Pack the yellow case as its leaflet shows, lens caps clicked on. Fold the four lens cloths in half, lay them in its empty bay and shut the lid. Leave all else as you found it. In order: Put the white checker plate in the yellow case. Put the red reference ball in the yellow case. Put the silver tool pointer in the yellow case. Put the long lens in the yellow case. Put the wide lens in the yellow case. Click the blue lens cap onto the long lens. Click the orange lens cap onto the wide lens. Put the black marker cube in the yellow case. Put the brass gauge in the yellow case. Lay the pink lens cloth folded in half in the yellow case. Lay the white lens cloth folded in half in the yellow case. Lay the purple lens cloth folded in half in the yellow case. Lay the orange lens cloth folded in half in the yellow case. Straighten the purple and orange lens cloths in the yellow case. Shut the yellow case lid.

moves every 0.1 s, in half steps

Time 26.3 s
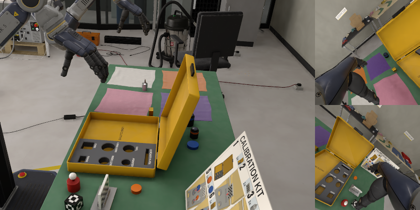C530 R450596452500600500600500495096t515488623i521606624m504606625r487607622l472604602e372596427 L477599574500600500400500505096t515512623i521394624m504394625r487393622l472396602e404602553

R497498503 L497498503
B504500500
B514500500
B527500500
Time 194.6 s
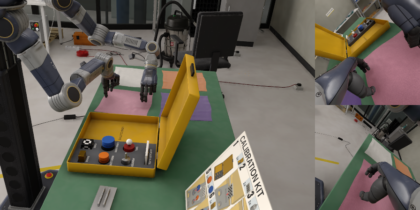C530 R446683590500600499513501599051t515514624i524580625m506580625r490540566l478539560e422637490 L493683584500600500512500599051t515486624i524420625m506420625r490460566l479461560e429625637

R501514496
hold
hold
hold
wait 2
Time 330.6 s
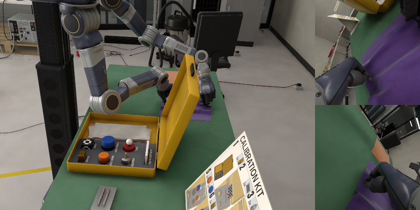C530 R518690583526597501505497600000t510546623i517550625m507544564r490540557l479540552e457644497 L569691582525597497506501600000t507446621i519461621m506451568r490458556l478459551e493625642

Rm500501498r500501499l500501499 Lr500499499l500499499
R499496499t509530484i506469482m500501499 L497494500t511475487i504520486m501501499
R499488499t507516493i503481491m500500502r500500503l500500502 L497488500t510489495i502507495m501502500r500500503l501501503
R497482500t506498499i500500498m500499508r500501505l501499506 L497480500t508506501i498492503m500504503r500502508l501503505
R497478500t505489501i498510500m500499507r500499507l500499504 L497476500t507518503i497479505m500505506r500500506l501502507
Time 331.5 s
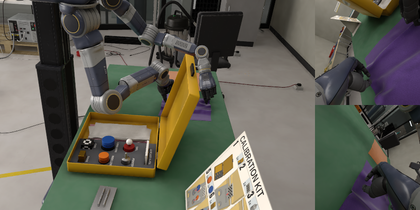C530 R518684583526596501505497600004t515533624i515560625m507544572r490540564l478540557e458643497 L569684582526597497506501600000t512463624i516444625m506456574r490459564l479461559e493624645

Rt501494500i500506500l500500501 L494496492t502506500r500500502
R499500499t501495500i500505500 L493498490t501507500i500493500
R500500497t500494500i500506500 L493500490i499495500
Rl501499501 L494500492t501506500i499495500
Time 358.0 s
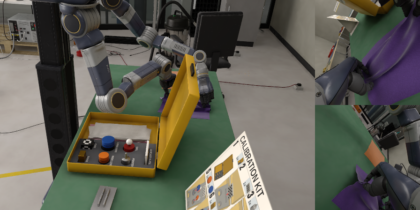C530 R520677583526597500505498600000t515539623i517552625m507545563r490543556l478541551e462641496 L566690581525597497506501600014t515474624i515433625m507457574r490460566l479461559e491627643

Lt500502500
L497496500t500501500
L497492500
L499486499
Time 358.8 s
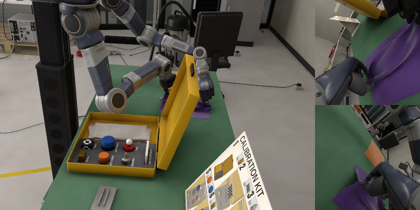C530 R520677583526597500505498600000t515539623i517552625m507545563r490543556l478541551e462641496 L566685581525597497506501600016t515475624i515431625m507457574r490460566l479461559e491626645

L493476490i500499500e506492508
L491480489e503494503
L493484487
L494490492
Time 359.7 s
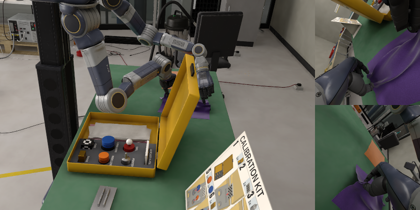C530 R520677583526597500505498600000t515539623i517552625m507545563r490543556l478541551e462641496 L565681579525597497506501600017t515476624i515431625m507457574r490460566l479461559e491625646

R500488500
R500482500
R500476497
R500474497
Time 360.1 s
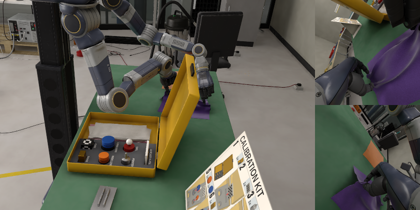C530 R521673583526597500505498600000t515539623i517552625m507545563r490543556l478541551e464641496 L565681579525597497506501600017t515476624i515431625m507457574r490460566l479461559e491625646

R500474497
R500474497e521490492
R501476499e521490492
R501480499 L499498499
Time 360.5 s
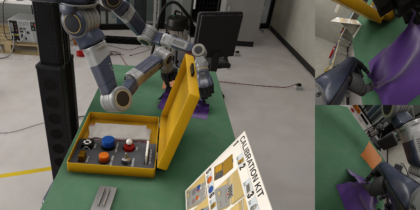C530 R521668582526597500505498600000t515539623i517552625m507545563r490543556l478541551e467639495 L565681579525597497506501600017t515476624i515431625m507457574r490460566l479461559e491625646

R499484499
R499490499
hold
hold
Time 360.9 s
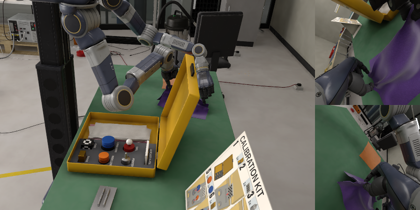C530 R521666582526597500505498600000t515539623i517552625m507545563r490543556l478541551e468638495 L565681578525597497506501600017t515476624i515431625m507457574r490460566l479461559e492625646

hold
hold
Lt501501500i500499500
L496498499t501504500i500497500
L494498497500500503500t500503500
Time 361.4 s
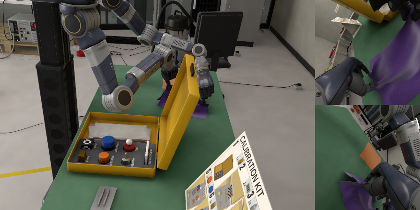C530 R521666582526597500505498600000t515539623i517552625m507545563r490543556l478541551e468639495 L565681578525597497506501600019t515477624i515429625m507457574r490460566l479461559e491625646

L494498497500500506500t500504500i500496500
L494498497500500506500t500504500i500496500
L493498499500500506500t500504500i500496500
L493498499500500506500t500504500i500496500
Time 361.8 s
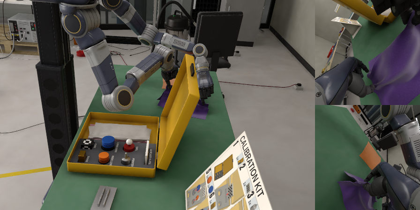C530 R521666582526597500505498600000t515539623i517552625m507545563r490543556l478541551e468639495 L564681578522598497506501600025t515481624i515425625m507457574r490460566l479461559e492624646

R497498500 L491498497502500507500t500504500i500497500
L491498497500500508500t500505500i500495500
L494498497499500507500i500497500
L494498497500500506500t500505500i500495500
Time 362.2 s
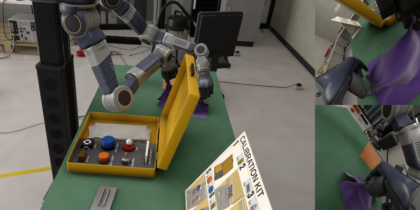C530 R521666582526597500505498600000t515539623i517552625m507545563r490543556l478541551e468638495 L562681578516599497506502600033t515486624i515420625m507457574r490460566l479461559e494624645

L491498497500500506500
L491500497502500507500t500506500i500494500
L493500499502500507500t500503500i500497500
L494498497500500506500t500506500i500495500
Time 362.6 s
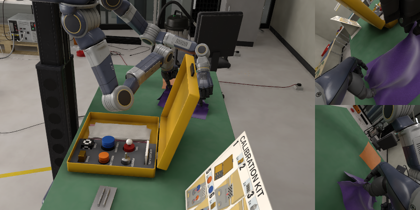C530 R521666582526597500505498600000t515539623i517552625m507545563r490543556l478541551e468638495 L561681578511599498506501600042t515493624i515414625m507457574r490460566l479461559e495623644

L494498497500500506500t500503500
L493500499500500508500t500506500i500494500
L493502499t500504500i500496500
L491504497500500506500t500505500i500495500
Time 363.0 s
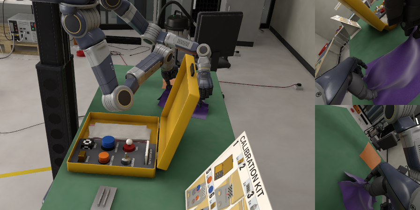C530 R521666582526597500505498600000t515539623i517552625m507545563r490543556l478541551e468638495 L560681577506600498506502600051t515498624i515408626m507457574r490460566l479461559e496622643

L489506497t500504500
L490512499500500503500
L489520500
L490522499
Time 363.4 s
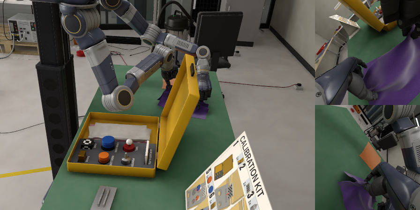C530 R521666582526597500505498600000t515539623i517552625m507545563r490543556l478541551e468638495 L558684577503600498506502600057t515502624i515405626m507457574r490460566l479461559e495623642

L492522500
L494520500
L497518500
L499512499
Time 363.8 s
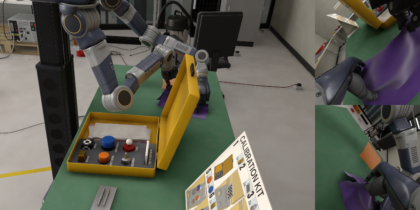C530 R521666582526597500505498600000t515539623i517552625m507545563r490543556l478541551e468638495 L557689577503600498506502600057t515502624i515405626m507457574r490460566l479461559e494625641

L497506497
hold
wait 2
Lt500498500i500502500
Lt500494501i500504501
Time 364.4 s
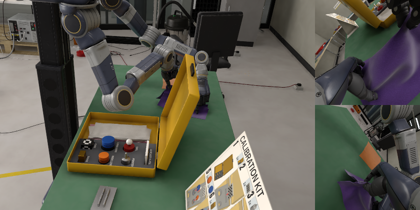C530 R521666582526597500505498600000t515539623i517552625m507545563r490543556l478541551e468638495 L557690577503600498506502600056t515502624i515405626m507457574r490460566l479461559e494625641

Lt500497500i500502500
Lt500495500i500504500
L497498500t501484500i501516500m500500498r500499498l500499498
Lt502470498i502529498m500500497r500500497l501500497
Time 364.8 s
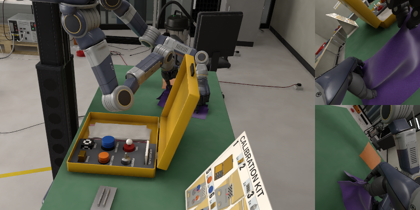C530 R521666582526597500505498600000t515539623i517552625m507545563r490543556l478541551e468638495 L557690577503600498506502600043t515493625i515413626m507457573r490460565l479461559e494625641

Li501524497m500500497l501499497
Lt501484497i501514497m500500497r500500498
Lt500500499i500499499m500500499
Lt499515502i499485502m500500502r500500502l500500502
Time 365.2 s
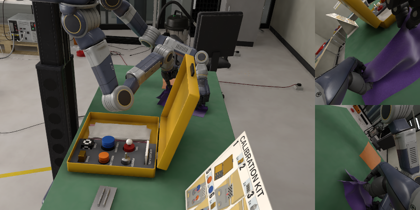C530 R521666582526597500505498600000t515539623i517552625m507545563r490543556l478541551e468638495 L557690577503600498506502600007t517469622i517437623m507456570r490460562l479460556e494625641

Lt498525502i498476502m500500504
Lt499521501i499480501m500500504
Lr500500502l500500502
Li500497500
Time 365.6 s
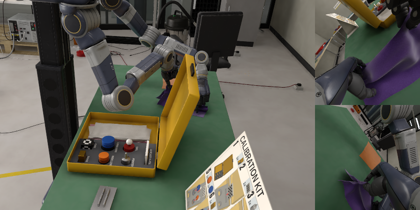C530 R521666582526597500505498600000t515539623i517552625m507545563r490543556l478541551e468638495 L557690577503600498506502600042t515492624i515413625m507457574r491460564l479460558e494625641

Ll500501501
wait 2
Lt500498500i500501500
L496498499t500494500i500506500m500500499
Lt500497500i500503500m499500500
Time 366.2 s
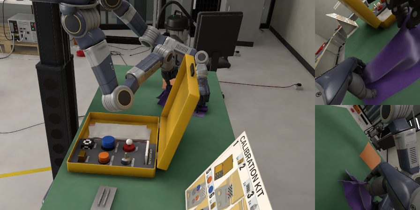C530 R521666582526597500505498600000t515539623i517552625m507545563r490543556l478541551e468638495 L557690577503600498506502600043t515493624i515414625m507457574r491460566l479461559e494625641

Lt500494500i500506500
L497498500t500486499i500514499m500500497r499500497l500499498
Lt500498500i500502500m501500500r499500500l501500500
Lt500501500i500498500m500500501r500500501l500500501
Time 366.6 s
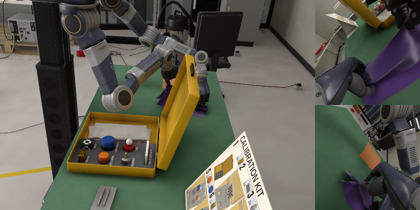C530 R521666582526597500505498600000t515539623i517552625m507545563r490543556l478541551e468638495 L556690577503600498506502600028t515483624i515424625m506457572r490460564l479461558e494625641

Lt500502500i500497500
L496498499t500499500
Lt500497500i500503500
Lt500494500i500506500l500500499
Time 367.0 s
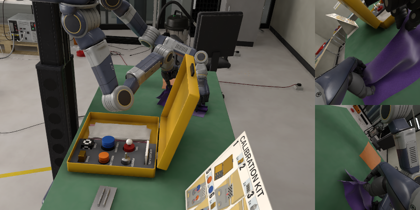C530 R521666582526597500505498600000t515539623i517552625m507545563r490543556l478541551e468638495 L556690577503600498506502600030t515485624i515422625m506457574r490460566l478461560e494625641

L497498500t500498500i500502500l501500500
Lt500494500i500506500m500500499r500500499l501500499
Lt500501500i500499500m501500500r499500500l501500500
Lt500499500i500501500
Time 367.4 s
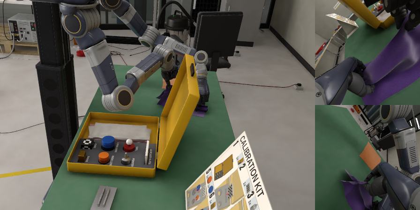C530 R521666582526597500505498600000t515539623i517552625m507545563r490543556l478541551e468638495 L556690577503600498506502600023t515480624i515427625m506457574r490460566l479461559e494625641

Lt500498500i500503500
Lt500499500i500502500m499500500
L497498500t500496500i500504500e504494504
Lt500486497i501513497m500500497r500499498l500500498
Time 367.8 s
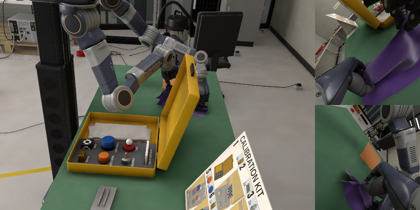C530 R521666582526597500505498600000t515539623i517552625m507545563r490543556l478541551e468639495 L556690577503600498506502600021t515479624i515428625m506457574r490460566l479461559e494625642

L497498500t501478495i502520495r501500497
Lt501484496i502515496m500500497l501500497
Lt500495500i500504500m500500497r500500497
Lt499503502i499497502m500500497r500500497l501499498
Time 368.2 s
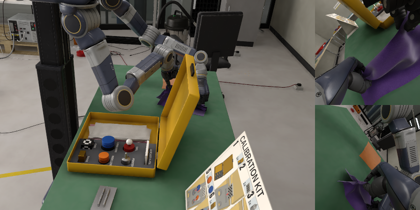C530 R521666582526597500505498600000t515539623i517552625m507545563r490543556l478541551e469639495 L556690577503600498506502600000t516461621i517445622m506457570r490460563l479461556e494625642

Lt499504502i499496502m500500497r500500497l500500498
Lm500500497r500500497l500500498
Lt500503501i499498501m500499498r500499498l500499498
Li499498501m500499500l500499500
Lt500502501i499498501m500500502r499499501l500500501
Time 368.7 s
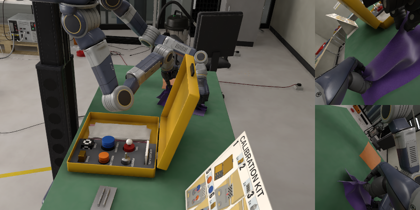C530 R521666582526597500505498600000t515539623i517552625m507545563r490543556l478541551e469639495 L556690577503600498506502600002t515466623i516440624m507456566r491459559l479460553e494625642

L499502499t500502501m500501503r499500502l500501502
Lt500503501i500498501m500500502r500500502l500500502
L499502499t500506501i500494501m500500502r500500502l500500502
Lt500511501i500490501m500500505r500499503l501501503
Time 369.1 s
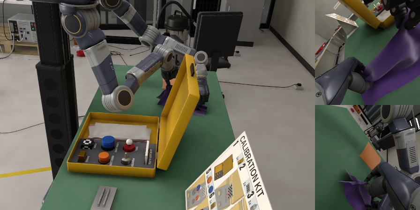C530 R521666582526597500505498600000t515539623i517552625m507545563r490543556l478541551e469639495 L556690577503600498506502600007t515468624i516436625m507456570r490459562l478460556e494625642

L497500500t500512501i500489500m500500505r500499503l501501503
Lt500512501i499490500m500500503r500500502
Lt500510500r500500502l500500502
Lt500510500i500499500r500501501l500500501
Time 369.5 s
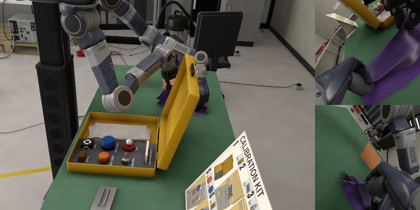C530 R521666582526597500505498600000t515539623i517552625m507545563r490543556l478541551e468639495 L556690577503600498506502600023t515478624i515425626m507456574r490459565l479461559e494625642

Li500501500r500501501
Lt500510500i500499500
L499500501i500498500
hold
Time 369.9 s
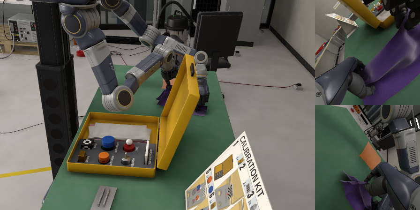C530 R521666582526597500505498600000t515539623i517552625m507545563r490543556l478541551e469639495 L556690577503600498506501600029t515485624i515425626m507456574r490460566l479461560e494625642

hold
Lt500507500i500497500
L500500500
Lt500508500i500495500
hold
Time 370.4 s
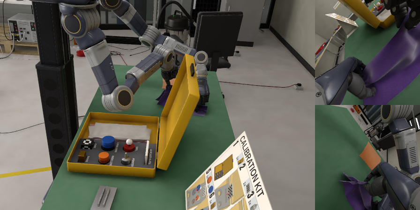C530 R521666582526597500505498600000t515539623i517552625m507545563r490543556l478541551e469639495 L556690577503600498506501600035t515489624i515422626m507456574r490460566l479461560e494625641

hold
hold
Lt500505500i500497500
hold
L500500500t500507500i500495500
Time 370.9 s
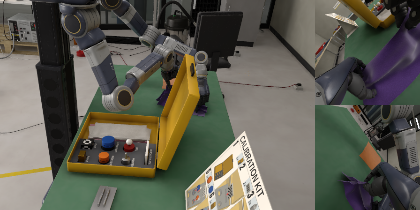C530 R521666582526597500505498600000t515539623i517552625m507545563r490543556l478541551e469639495 L556690577503600498506501600042t515494624i515416626m507456574r490460566l479461560e494625641

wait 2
Lt499503500
Lt499505500i500497500
hold
L500500500t499507500i500495500
hold
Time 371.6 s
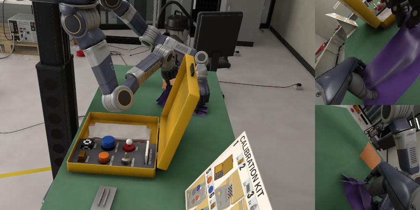C530 R521666582526597500505498600000t515539623i517552625m507545563r490543556l478541551e469639495 L556690577503600498506501600051t515499624i515411626m507456574r490460566l479461560e495625641

Lt500508499i500495500
L500500500
Lt500508499i500495500
Lt500506499
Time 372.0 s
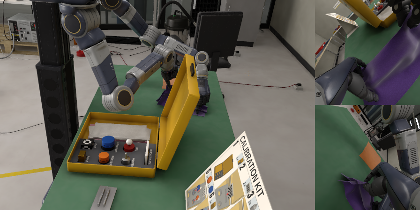C530 R521666582526597500505498600000t515539623i517552625m507545563r490543556l478541551e469639495 L557690577503600498506501600062t515507624i515404626m507456574r490460566l479461560e495624641

Lt500507498i500495499
L499500499
L499500499t500505498i500494499
L499500499t501500500
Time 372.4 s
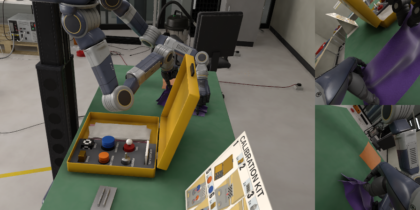C530 R521666582526597500505498600000t515539623i517552625m507545563r490543556l478541551e469639495 L557691577503600498506502600070t515513622i515399625m507456574r490460566l479461560e495624641

L500500500t500498501
Lt500496502i500501500
Lt500495502
hold
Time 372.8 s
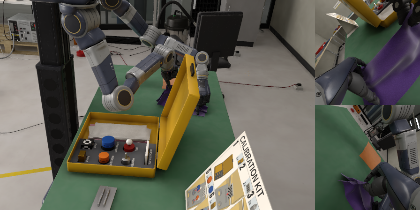C530 R521666582526597500505498600000t515539623i517552625m507545563r490543556l478541551e469639495 L557691577503600498506501600071t516512623i515397624m507456574r490460566l479461560e495624641

Lt499495501
hold
Lt499495501
hold
hold
Lt499496501
Lt499495501
hold
hold
Lt500496501
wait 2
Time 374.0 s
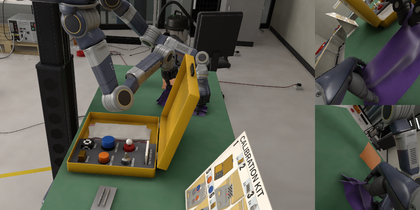C530 R521666582526597500505498600000t515539623i517552625m507545563r490543556l478541551e469639495 L557691577503600499506501600068t515509623i515397624m507456574r490460566l479461560e495624641

L497496500492500500500
R497500500 L497492503483500500500
R499502501 L497490506477500501500t501497500
R497504503 L497490506477502501500t501497500
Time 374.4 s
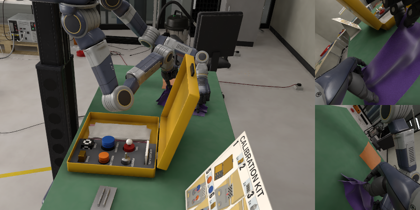C530 R521666583526597500505498600000t515539623i517552625m507545563r490543556l478541551e469639495 L557689577503599489506511599066t515508624i515397624m507456574r490460566l479461560e493626641

R497504503 L497490509477502501500
R497504503 L499488510476500502500
R499504504 L499490513477500501500
R499504504 L499492516480500501500
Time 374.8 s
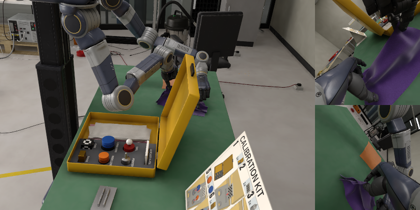C530 R521667584526597500505498600000t515539623i517552625m507545563r490543556l478541551e469639496 L557687579502596472506528596064t515505624i515397624m507456574r490460566l479461560e491628641

R497504503 L499494516486500500500t500503500
R497504503 L499494516489500500500t500505499
R497504503 L499496516
R499504504 L500498517496500502500t500502499
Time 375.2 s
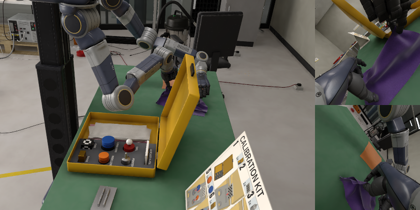C530 R521668584526597500505498600000t515539623i517552625m507545563r490543556l478541551e469639496 L558686582502593464506536593065t515507624i515397624m507456574r490460566l479461560e491628642

R499504504 L500498517t501500500
R499504504 L499500516t500499500
R499504504 L500500517
R497504503 L500498517t500501500
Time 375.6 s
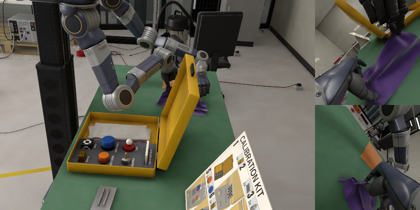C530 R521669586526597500505498600000t515539623i517552625m507545563r490543556l478541551e469639497 L558686585501593463506537593062t516504624i515397624m507456574r490460566l479461560e491627642

R497504503 L499498516
R497506503 L499498516
R497506503 L499498516t500503499
R497504506 L500500514t500502499
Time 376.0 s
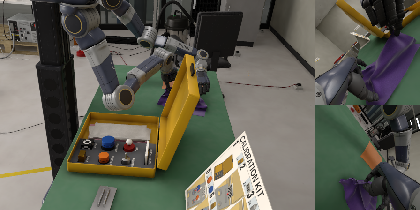C530 R521671586526597500505498600000t515539623i517552625m507545563r490543556l478541551e469639497 L559686589501593463506537593063t516505624i515397624m507456574r490460566l479461560e491627643

R497504506 L499500513t500501500
R497504503 L499498513
R497504503 L499498513
L499500510
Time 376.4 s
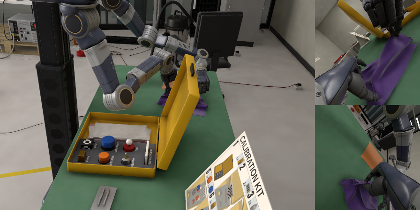C530 R521672588526597500505498600000t515539623i517552625m507545563r490543556l478541551e469639498 L559686592501593463506537593063t516505624i515397624m507456574r490460566l479461560e492626644

R499500501 L499500507
L499498504
R499500499 Le506492503
R499500499
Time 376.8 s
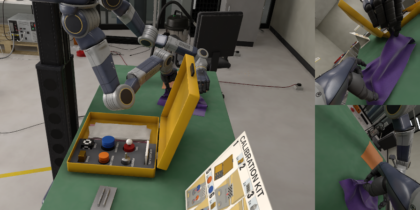C530 R521672588526597500505498600000t515539623i517552625m507545563r490543556l478541551e469639498 L559686594501593463506537593062t516504624i515397624m507456574r490460566l479461560e492625644

hold
hold
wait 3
L496498496
hold
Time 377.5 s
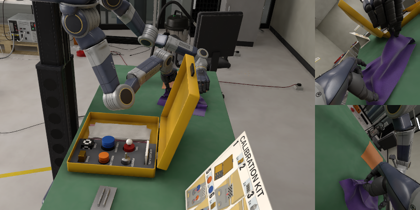C530 R521672588526597500505498600000t515539623i517552625m507545563r490543556l478541551e469639498 L559686594501593463506537593063t516505624i515397624m507456574r490460566l479461560e492625645

Lt500502500
Lt500502499
Lt501500500
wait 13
Lt500500499
hold
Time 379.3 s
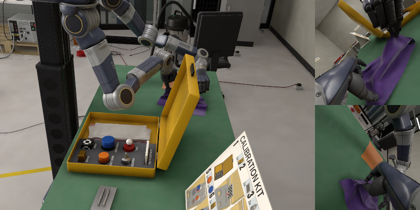C530 R521672588526597500505498600000t515539623i517552625m507545563r490543556l478541551e469639498 L559686594501593463506537593063t516505624i515397624m507456574r490460566l479461560e492625645

Lt499502500
Lt499504500
Lt499504500
Lt499504499
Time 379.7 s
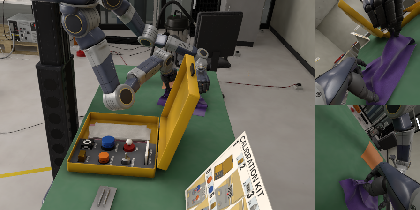C530 R521672588526597500505498600000t515539623i517552625m507545563r490543556l478541551e469639498 L559686594501593463506537593065t515507624i515397624m507456574r490460566l479461560e492625645

Lt500504499
Lt500504499
Lt500504499
hold
Lt500503499
Lt500502499
Lt500501499
L497500500t501499500
L499500501t501497501
